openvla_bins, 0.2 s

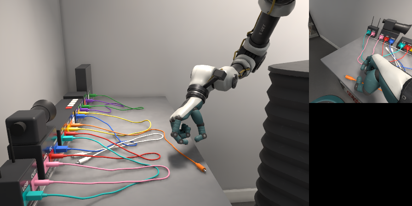R 104 116 691, 20 96 -18, -91 11 -40, 12, tips 17 28 106, 18 66 108, 7 44 74, -10 41 66, -21 39 59. Base. Camera 1132, 0 -96 -26

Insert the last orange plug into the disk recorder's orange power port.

127 132 128 128 128 128 32 128 128 128 128 128 128 128 128 128 128 128 128 128 128 128 128 128 128
